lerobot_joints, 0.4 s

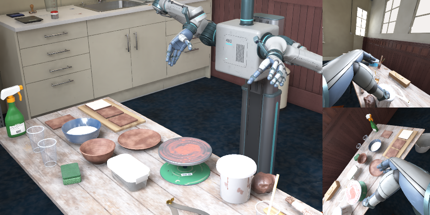R joints 138 49 74 133 56 84 -23, 478 -24 343, 57 70 -44, 45 -71 -54, 93, tips 15 -10 122, 21 103 119, 4 105 123, -13 105 119, -28 101 98. L joints 140 105 60 134 -129 -85 139, 526 426 352, 85 -4 -53, -27 -89 -36, 93, tips 15 10 122, 21 -103 119, 4 -105 123, -13 -106 119, -28 -102 98. Torso joints 712. Camera 1661 1198 840, -61 -69 -40, -74 67 -3
{"right_j1.pos": 138.5, "right_j2.pos": 48.8, "right_j3.pos": 74.0, "right_j4.pos": 132.6, "right_j5.pos": 56.5, "right_j6.pos": 84.4, "right_j7.pos": -23.4, "right_grip.pos": 100, "right_thumb_x.pos": 14.8, "right_thumb_y.pos": -9.7, "right_thumb_z.pos": 122.0, "right_index_x.pos": 21.3, "right_index_y.pos": 103.4, "right_index_z.pos": 119.1, "right_middle_x.pos": 3.9, "right_middle_y.pos": 105.1, "right_middle_z.pos": 122.9, "right_ring_x.pos": -12.6, "right_ring_y.pos": 105.3, "right_ring_z.pos": 119.5, "right_little_x.pos": -28.4, "right_little_y.pos": 101.5, "right_little_z.pos": 98.4, "left_j1.pos": 140.5, "left_j2.pos": 104.6, "left_j3.pos": 59.6, "left_j4.pos": 133.8, "left_j5.pos": -128.7, "left_j6.pos": -85.1, "left_j7.pos": 138.8, "left_grip.pos": 100, "left_thumb_x.pos": 15.0, "left_thumb_y.pos": 9.8, "left_thumb_z.pos": 122.0, "left_index_x.pos": 21.3, "left_index_y.pos": -103.4, "left_index_z.pos": 119.1, "left_middle_x.pos": 4.0, "left_middle_y.pos": -104.9, "left_middle_z.pos": 122.9, "left_ring_x.pos": -12.6, "left_ring_y.pos": -105.6, "left_ring_z.pos": 119.4, "left_little_x.pos": -28.3, "left_little_y.pos": -101.5, "left_little_z.pos": 98.4, "t1.pos": 712.1}

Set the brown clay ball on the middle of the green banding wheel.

{"right_j1.pos": 138.4, "right_j2.pos": 48.8, "right_j3.pos": 74.0, "right_j4.pos": 132.6, "right_j5.pos": 56.4, "right_j6.pos": 84.4, "right_j7.pos": -23.4, "right_grip.pos": 100, "right_thumb_x.pos": 14.8, "right_thumb_y.pos": -9.7, "right_thumb_z.pos": 122.0, "right_index_x.pos": 21.3, "right_index_y.pos": 103.4, "right_index_z.pos": 119.1, "right_middle_x.pos": 3.9, "right_middle_y.pos": 105.1, "right_middle_z.pos": 122.9, "right_ring_x.pos": -12.6, "right_ring_y.pos": 105.3, "right_ring_z.pos": 119.5, "right_little_x.pos": -28.4, "right_little_y.pos": 101.5, "right_little_z.pos": 98.4, "left_j1.pos": 135.6, "left_j2.pos": 104.1, "left_j3.pos": 55.7, "left_j4.pos": 123.1, "left_j5.pos": -127.9, "left_j6.pos": -75.7, "left_j7.pos": 122.6, "left_grip.pos": 100, "left_thumb_x.pos": 15.0, "left_thumb_y.pos": 9.8, "left_thumb_z.pos": 122.0, "left_index_x.pos": 21.3, "left_index_y.pos": -103.4, "left_index_z.pos": 119.1, "left_middle_x.pos": 4.0, "left_middle_y.pos": -104.9, "left_middle_z.pos": 122.9, "left_ring_x.pos": -12.6, "left_ring_y.pos": -105.6, "left_ring_z.pos": 119.4, "left_little_x.pos": -28.3, "left_little_y.pos": -101.5, "left_little_z.pos": 98.4, "t1.pos": 712.1}
